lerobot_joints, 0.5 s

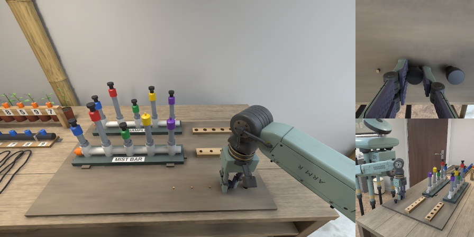R joints 98 99 -71 133 -71 97 -144, 511 -166 35, 0 0 -100, 3 -100 0, 22. Torso joints 597. Base. Head 0 35. Camera 244 0 483, 82 0 -58, 0 -100 0
{"j1.pos": 98.3, "j2.pos": 99.0, "j3.pos": -70.9, "j4.pos": 132.9, "j5.pos": -70.5, "j6.pos": 97.4, "j7.pos": -144.2, "grip.pos": 19, "t1.pos": 596.5, "forward.pos": 0.0, "left.pos": 0.0, "turn_left.pos": 0.0, "pan.pos": 0.1, "tilt.pos": 35.4}

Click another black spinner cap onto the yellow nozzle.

{"j1.pos": 98.1, "j2.pos": 100.0, "j3.pos": -68.9, "j4.pos": 132.0, "j5.pos": -68.5, "j6.pos": 98.5, "j7.pos": -144.2, "grip.pos": 10, "t1.pos": 596.6, "forward.pos": -0.1, "left.pos": 0.0, "turn_left.pos": 0.0, "pan.pos": 0.3, "tilt.pos": 35.3}
